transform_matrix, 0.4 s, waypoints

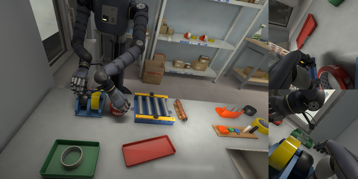R 626 78 118, 44 14 -89, 83 30 46, 96, tips 15 -9 124, 21 103 125, 4 102 125, -13 103 121, -28 101 104. L 617 321 75, -49 20 -85, -60 -79 16, 34, tips 15 -22 124, 21 -71 125, 4 -72 125, -12 -70 122, -27 -73 109. Base. Camera 1115 471 628, -77 -14 -62, -29 95 14
right matrix: -0.332 0.833 0.443 0.626 0.943 0.300 0.142 0.078 -0.014 0.465 -0.885 0.118; gripper: 0.096; thumb: 0.015 -0.009 0.124; index: 0.021 0.103 0.125; middle: 0.004 0.102 0.125; ring: -0.013 0.103 0.121; little: -0.028 0.101 0.104
left matrix: 0.636 -0.599 -0.488 0.617 -0.584 -0.786 0.204 0.321 -0.505 0.155 -0.849 0.075; gripper: 0.034; thumb: 0.015 -0.022 0.124; index: 0.021 -0.071 0.125; middle: 0.004 -0.072 0.125; ring: -0.012 -0.070 0.122; little: -0.027 -0.073 0.109
base: 0.000 0.000 0.000

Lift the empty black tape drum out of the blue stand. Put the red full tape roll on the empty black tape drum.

right matrix: -0.332 0.831 0.446 0.645 0.943 0.299 0.144 0.084 -0.014 0.469 -0.883 0.078; thumb: 0.015 -0.008 0.124; middle: 0.004 0.103 0.125; ring: -0.012 0.103 0.122
left matrix: 0.637 -0.600 -0.483 0.617 -0.584 -0.785 0.206 0.321 -0.503 0.151 -0.851 0.038; gripper: 0.025; thumb: 0.015 -0.025 0.124; index: 0.021 -0.068 0.125; middle: 0.004 -0.070 0.125; ring: -0.012 -0.069 0.122; little: -0.027 -0.072 0.109
